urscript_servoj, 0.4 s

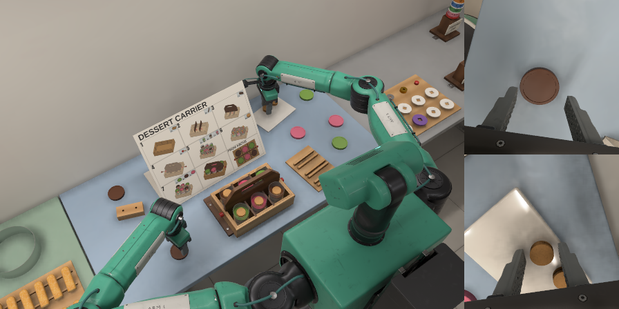R joints 85 25 -96 53 -89 82 -48, 775 -253 26, -1 -1 -100, 97 -25 0, 42. L joints 106 71 -120 129 -95 75 -18, 432 334 52, 1 0 -100, 96 27 1, 61. Torso joints 564. Base. Camera -158 456 1280, 52 -30 -80, -53 -84 -3
servoj([1.4898, 0.4441, -1.6699, 0.9229, -1.5524, 1.4234, -0.8362]) # right
rq_move(157) # right
servoj([1.8571, 1.2416, -2.0909, 2.2455, -1.6646, 1.3089, -0.3067]) # left
rq_move(114) # left
set_torso([0.564])
set_base([0.000, 0.000, 0.0000])

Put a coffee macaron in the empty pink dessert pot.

servoj([1.4890, 0.4403, -1.6678, 0.9124, -1.5479, 1.4274, -0.8433]) # right
rq_move(190) # right
set_base([0.000, 0.000, 0.0003])
